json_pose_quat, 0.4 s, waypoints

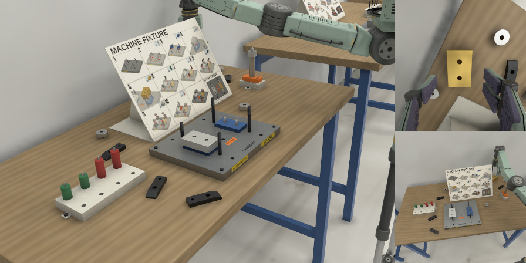R 892 161 100, 0 0 -100, -88 -48 0, 78. Base. Camera -108 1435 581, 55 -70 -45, -80 -59 -6
{"arm": {"position": [0.892, 0.161, 0.100], "rotation": [0.000, -0.859, 0.512, 0.002], "gripper": 0.078}, "base": [0.000, 0.000, 0.000]}

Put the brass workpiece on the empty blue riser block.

{"arm": {"position": [0.895, 0.162, 0.037], "rotation": [0.001, -0.861, 0.508, 0.002]}}
